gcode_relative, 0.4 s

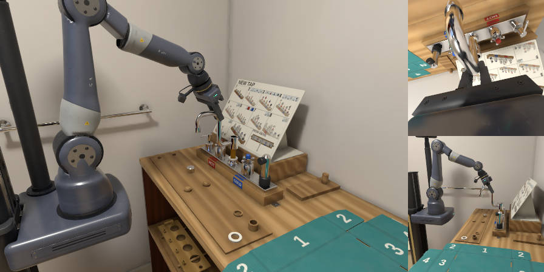R 540 39 263, 49 2 -87, -4 100 1, 18. Base. Camera 51 -730 510, 46 82 -34, 87 -49 -1

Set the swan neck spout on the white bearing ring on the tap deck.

G91 G1 X-0.4 Y0.2 Z-10.2 A0.0 B0.0 C0.0 S0.3
